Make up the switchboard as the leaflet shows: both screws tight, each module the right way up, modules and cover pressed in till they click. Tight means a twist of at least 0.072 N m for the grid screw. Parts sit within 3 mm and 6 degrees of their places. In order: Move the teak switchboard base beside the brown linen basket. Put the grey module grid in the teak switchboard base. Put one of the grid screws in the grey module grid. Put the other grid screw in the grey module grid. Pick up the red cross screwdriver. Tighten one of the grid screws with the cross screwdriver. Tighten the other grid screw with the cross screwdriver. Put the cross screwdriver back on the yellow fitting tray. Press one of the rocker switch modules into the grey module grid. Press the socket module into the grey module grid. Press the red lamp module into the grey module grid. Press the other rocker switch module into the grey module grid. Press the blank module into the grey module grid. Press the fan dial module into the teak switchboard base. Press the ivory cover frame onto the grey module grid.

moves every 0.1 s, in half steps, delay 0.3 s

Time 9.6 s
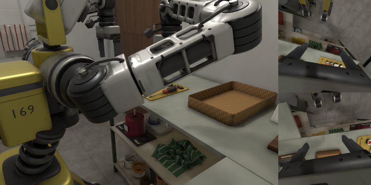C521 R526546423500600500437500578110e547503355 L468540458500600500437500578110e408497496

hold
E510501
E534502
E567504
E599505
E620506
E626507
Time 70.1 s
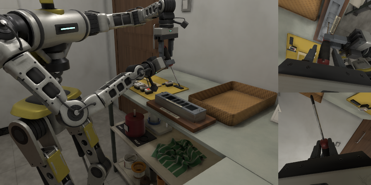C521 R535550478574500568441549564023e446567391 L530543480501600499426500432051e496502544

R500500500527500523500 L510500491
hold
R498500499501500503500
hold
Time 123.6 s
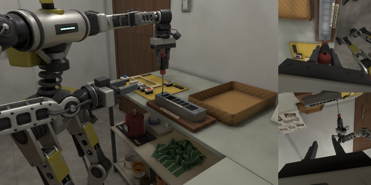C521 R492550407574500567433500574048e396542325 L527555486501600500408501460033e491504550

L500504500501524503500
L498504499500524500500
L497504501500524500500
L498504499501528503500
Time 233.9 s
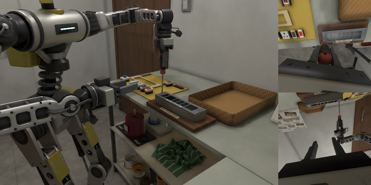C521 R492550407574501568433505574048e396542325 L527555487499600501521501402033e491499549

L500508500498576499500e497496501
L501508503498576499500
L502508501500576500500
L502508501500574500500
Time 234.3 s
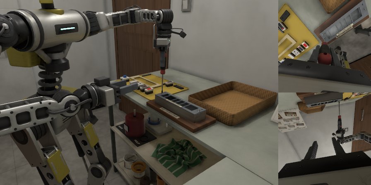C521 R492550407574501568433505574048e396542325 L527555486499600501473500404033e491499549

L500508500500574500500
L500508500498576499500
L502508501498576499500
L502508501498576499500
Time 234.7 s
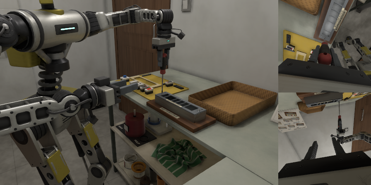C521 R492550407574501568433505574048e396542325 L527555487499600500422500437033e491499549

L502508501500574500500
L500508500500574500500e500500500
L502508501498576499500e497496503
L502508501498576499500
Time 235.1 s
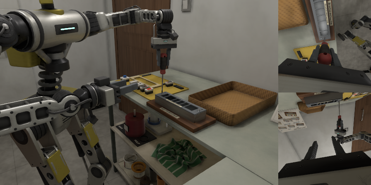C521 R492550407574501568433505574048e396542325 L527555487499600500401499487033e491500549

L502508501498574499500
L500508500500576500500
L500508500500576500500
L500508500498576499500
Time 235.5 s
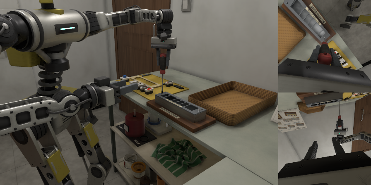C521 R492550407574501568433505574048e396542325 L527555487499600500409499541033e491499549

L502508501498574499500
L502508501498574499500
L502508501500576500500e497496503
L500508500500576500500
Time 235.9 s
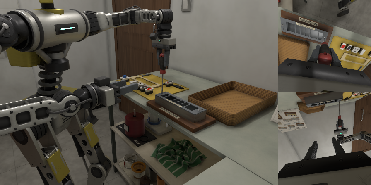C521 R492550407574501568433505574048e396542325 L527555487499600500444499583033e491500549

L500508500500576500500
L500508500498576499500
L502508501498576499500
L502508501500578500500
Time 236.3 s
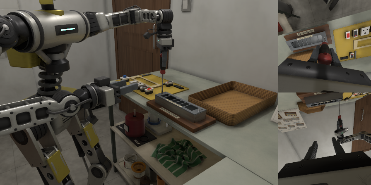C521 R492550407574501568433505574048e396542325 L527555487499600501495499600033e491500549

L502508501500578500500
L500508500500572500500
L500508500498548499500
L502500501500488500500
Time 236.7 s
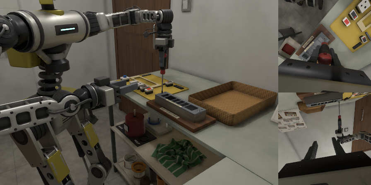C521 R492550407574501568433505574048e396542325 L527555487499600500547500588033e491500549

hold
hold
hold
hold
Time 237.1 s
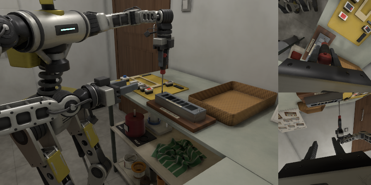C521 R492550407574501568433505574048e396542325 L527555487499600500558500581033e491501549

L500502500500510500500
L500504500500520500500
L500504500500526500500
L500504500500524500500
L500504500500516500500
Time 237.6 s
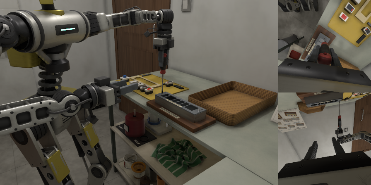C521 R492550407574501568433505574048e396542325 L527555487499600500560500580033e491501549

hold
hold
L500504500500494500500
L500504500500484500500
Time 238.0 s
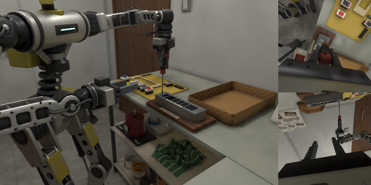C521 R492550407574501568433505574048e396542325 L527555487499600500571501571033e491501549

L500504500500486500500
L500502500500492500500
L500488500500492500500
L501476496500484500500
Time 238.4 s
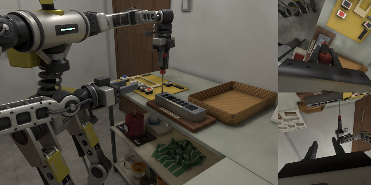C521 R492550407574501568433505574048e396542325 L527555487499600500567500574033e492501549

L507474488500456500500
L512482479501430498500e516480481
L516488474501416498500
L519490473500410500500
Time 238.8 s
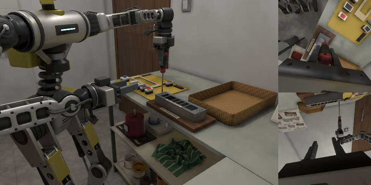C521 R492550407574501568433505574048e396542325 L527552486499600500561500580033e492501549

L517494472500408500500
L518496470500408500500
L518496470500408500500
L517498472500408500500e520490471
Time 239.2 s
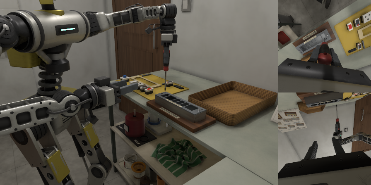C521 R492550407574501568433505574048e396542325 L530549481499600500506500600033e496498544

L517498472501410498500e516486474
L517498472501410498500e518488470
L518496470501408498500e515488473
L520498471500408500500
